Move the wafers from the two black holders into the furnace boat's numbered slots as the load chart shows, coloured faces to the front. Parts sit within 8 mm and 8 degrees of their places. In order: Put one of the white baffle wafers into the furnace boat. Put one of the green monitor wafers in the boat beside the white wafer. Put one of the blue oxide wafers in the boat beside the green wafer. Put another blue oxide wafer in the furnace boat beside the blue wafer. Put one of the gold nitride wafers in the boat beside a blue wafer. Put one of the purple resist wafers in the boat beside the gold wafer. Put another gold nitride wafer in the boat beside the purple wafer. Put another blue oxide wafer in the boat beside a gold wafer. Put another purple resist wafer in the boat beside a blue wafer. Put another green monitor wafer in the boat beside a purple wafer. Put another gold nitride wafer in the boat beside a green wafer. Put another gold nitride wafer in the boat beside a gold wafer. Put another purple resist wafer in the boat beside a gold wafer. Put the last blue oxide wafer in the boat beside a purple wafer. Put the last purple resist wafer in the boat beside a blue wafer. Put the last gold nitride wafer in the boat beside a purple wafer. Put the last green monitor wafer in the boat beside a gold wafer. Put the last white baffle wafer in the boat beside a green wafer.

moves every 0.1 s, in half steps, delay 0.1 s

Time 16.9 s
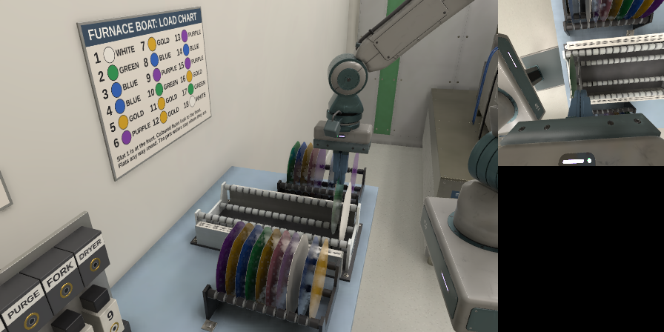C526 R546599423499600500408499538000e616490411

hold
hold
hold
R501516502
R501532502
R500536500
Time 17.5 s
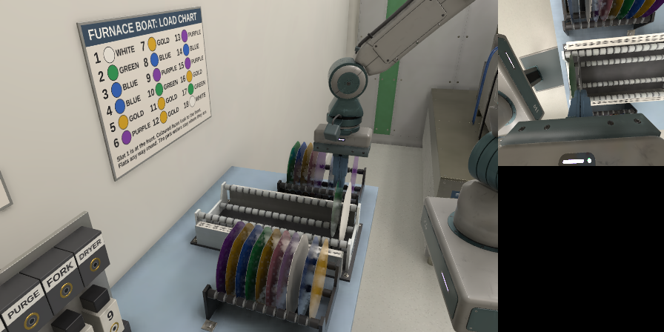C526 R546600423499600500408499538000e615490411

R498526501
hold
hold
R500502500
hold
hold
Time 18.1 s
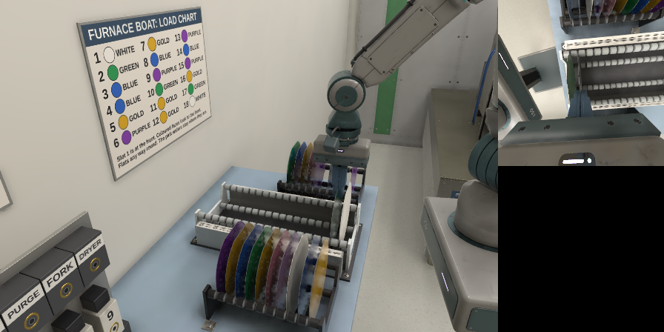C526 R546606423499600500408499539000e611490410

R500502500500500500510
R500502500500500500509
hold
hold
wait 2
R500474500
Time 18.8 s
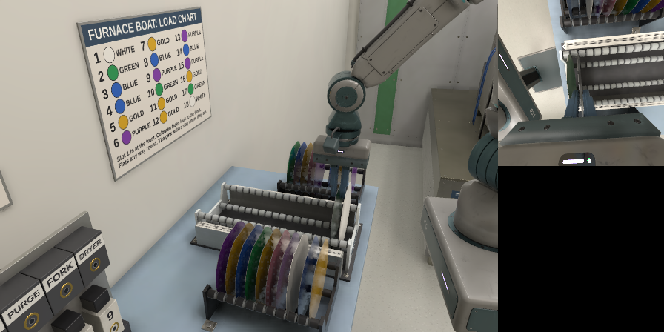C526 R546606423499600500408499539008e610491410

R498450496
R488436474
R474444448
R463464422
R457482410
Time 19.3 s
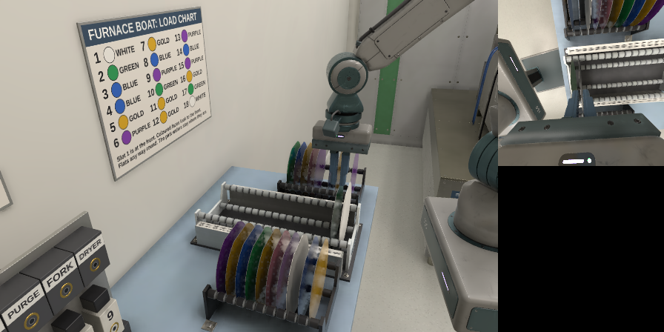C526 R543595418499600500408499539008e617490411

R455496404499500498500
R455500404
R455502404
R456504403
R456510408
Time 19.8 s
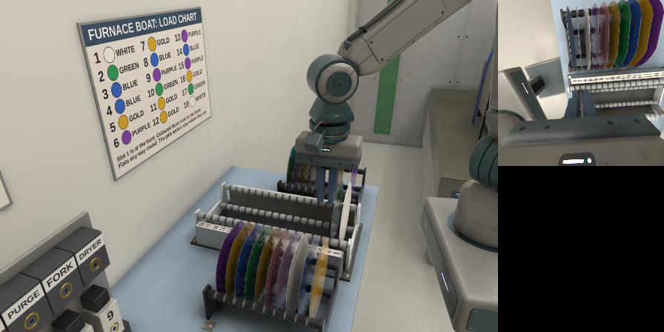C526 R532593395499600501408499539008e607491404

R459514415e454518453
R468518433
R479520453
R487518475
R496514491
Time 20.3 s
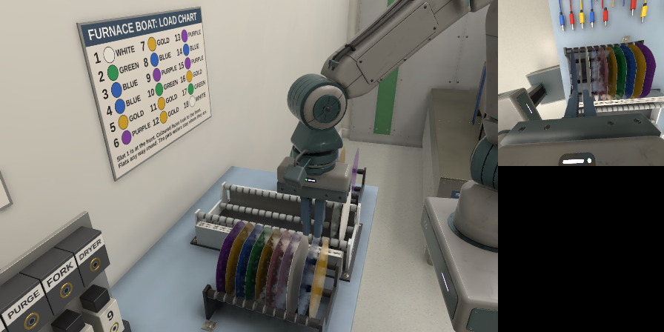C526 R523596376500600500408499539008e597495394

R499508498500500500500
hold
hold
hold
hold
hold
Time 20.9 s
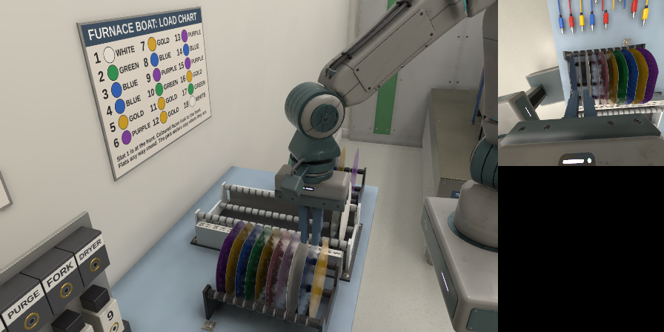C526 R523598374500600500408499539008e595496393

R501520502
R499540503
R499546503
R498532501
R501516502
hold
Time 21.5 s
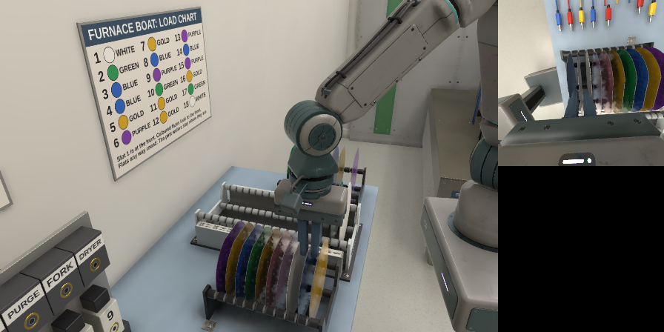C526 R522606374500600500408500539008e592498391

hold
R500500500500500500492
hold
hold
hold
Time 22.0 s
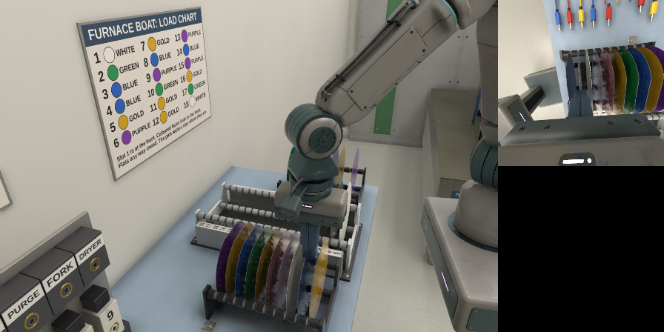C526 R522607375500600500408499539000e591498391

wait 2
R501484502
R502466505
R506440513
R509420520
R511406528
R513402534
